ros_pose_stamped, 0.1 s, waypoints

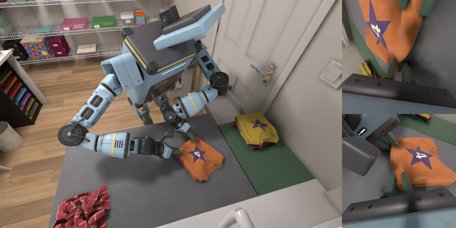R 408 -188 785, 29 73 -62, 93 -6 36, 17. L 409 -70 784, 62 30 -73, -77 5 -63, 16. Base. Camera 717 -516 1553, -51 46 -73, 67 74 0
right_pose: {position: {x: 0.4076, y: -0.1885, z: 0.7846}, orientation: {x: -0.605, y: -0.667, z: -0.406, w: 0.153}}
right_gripper: {position: 0.0166}
left_pose: {position: {x: 0.4094, y: -0.0699, z: 0.7837}, orientation: {x: -0.675, y: 0.638, z: -0.130, w: 0.347}}
left_gripper: {position: 0.0161}
base: {forward: 0.0000, left: 0.0000, turn_left: 0.000}

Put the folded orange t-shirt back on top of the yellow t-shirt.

right_pose: {position: {x: 0.4158, y: -0.1896, z: 0.7845}, orientation: {x: -0.606, y: -0.667, z: -0.406, w: 0.152}}
right_gripper: {position: 0.0070}
left_pose: {position: {x: 0.4167, y: -0.0703, z: 0.7828}, orientation: {x: -0.675, y: 0.637, z: -0.131, w: 0.348}}
left_gripper: {position: 0.0067}
base: {forward: 0.0001, left: 0.0001, turn_left: 0.000}
